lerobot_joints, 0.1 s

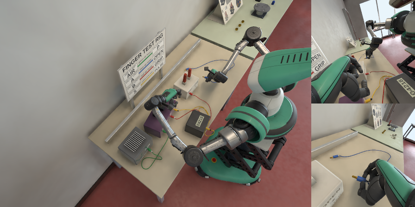R joints 118 29 -113 127 -113 104 -2, 445 -107 88, 38 10 -92, 26 -96 0, 1, tips 17 35 106, 19 57 107, 6 45 63, -10 42 56, -22 41 51. L joints 64 66 -32 90 -44 96 138, 436 261 242, -31 -40 -86, -21 91 -35, 11, tips 17 -28 106, 17 -66 108, 7 -44 74, -10 -40 66, -21 -39 60. Torso joints 193. Base. Camera 108 786 1185, 38 -38 -85, -76 -65 -5
{"right_j1.pos": 117.5, "right_j2.pos": 29.3, "right_j3.pos": -112.7, "right_j4.pos": 127.2, "right_j5.pos": -112.6, "right_j6.pos": 104.4, "right_j7.pos": -1.7, "right_grip.pos": 1, "right_thumb_x.pos": 17.3, "right_thumb_y.pos": 34.6, "right_thumb_z.pos": 105.8, "right_index_x.pos": 18.6, "right_index_y.pos": 57.1, "right_index_z.pos": 107.3, "right_middle_x.pos": 6.4, "right_middle_y.pos": 44.8, "right_middle_z.pos": 62.9, "right_ring_x.pos": -10.1, "right_ring_y.pos": 42.2, "right_ring_z.pos": 56.1, "right_little_x.pos": -21.8, "right_little_y.pos": 41.5, "right_little_z.pos": 51.0, "left_j1.pos": 63.9, "left_j2.pos": 65.9, "left_j3.pos": -31.7, "left_j4.pos": 90.5, "left_j5.pos": -43.9, "left_j6.pos": 95.9, "left_j7.pos": 138.2, "left_grip.pos": 12, "left_thumb_x.pos": 17.0, "left_thumb_y.pos": -28.2, "left_thumb_z.pos": 105.9, "left_index_x.pos": 17.3, "left_index_y.pos": -65.7, "left_index_z.pos": 108.2, "left_middle_x.pos": 6.6, "left_middle_y.pos": -43.7, "left_middle_z.pos": 74.3, "left_ring_x.pos": -9.8, "left_ring_y.pos": -40.3, "left_ring_z.pos": 66.1, "left_little_x.pos": -21.4, "left_little_y.pos": -39.0, "left_little_z.pos": 59.6, "t1.pos": 193.0, "forward.pos": 0.0, "left.pos": 0.0, "turn_left.pos": 0.0}

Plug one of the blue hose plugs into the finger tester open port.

{"right_j1.pos": 119.8, "right_j2.pos": 13.5, "right_j3.pos": -113.5, "right_j4.pos": 122.6, "right_j5.pos": -101.0, "right_j6.pos": 105.9, "right_j7.pos": 18.4, "right_grip.pos": 0, "right_thumb_x.pos": 19.2, "right_thumb_y.pos": 47.4, "right_thumb_z.pos": 99.0, "right_index_x.pos": 21.5, "right_index_y.pos": 45.1, "right_index_z.pos": 100.3, "right_middle_x.pos": 6.4, "right_middle_y.pos": 44.6, "right_middle_z.pos": 63.3, "right_ring_x.pos": -10.6, "right_ring_y.pos": 41.8, "right_ring_z.pos": 56.7, "right_little_x.pos": -21.4, "right_little_y.pos": 41.5, "right_little_z.pos": 51.0, "left_j1.pos": 64.2, "left_j2.pos": 66.0, "left_j3.pos": -31.6, "left_j4.pos": 90.7, "left_j5.pos": -43.8, "left_j6.pos": 95.9, "left_j7.pos": 138.5, "left_grip.pos": 12, "left_thumb_x.pos": 16.9, "left_thumb_y.pos": -28.2, "left_thumb_z.pos": 105.9, "left_index_x.pos": 16.8, "left_index_y.pos": -66.1, "left_index_z.pos": 108.1, "left_middle_x.pos": 6.6, "left_middle_y.pos": -43.8, "left_middle_z.pos": 73.5, "left_ring_x.pos": -9.9, "left_ring_y.pos": -40.5, "left_ring_z.pos": 65.5, "left_little_x.pos": -21.0, "left_little_y.pos": -39.1, "left_little_z.pos": 58.8, "t1.pos": 191.3, "forward.pos": 0.0, "left.pos": 0.0, "turn_left.pos": 0.0}
